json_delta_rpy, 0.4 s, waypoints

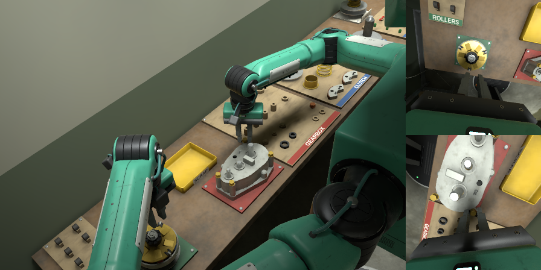R 499 -45 79, 0 0 -100, 84 54 0, 19. L 439 359 175, 0 0 -100, -1 -100 0, 19. Base. Camera -32 628 880, 54 -51 -67, -75 -66 -10

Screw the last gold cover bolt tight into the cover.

{"right": {"position": {"x": 0.0, "y": -0.5, "z": 1.5}, "rotation": {"roll": 0.2, "pitch": -0.1, "yaw": 54.7}}, "left": {"position": {"x": 0.0, "y": 0.0, "z": -0.2}, "rotation": {"roll": 0.1, "pitch": 0.0, "yaw": 0.0}}, "base": {"forward": 0.1, "left": 0.1, "turn_left": 0.0}}
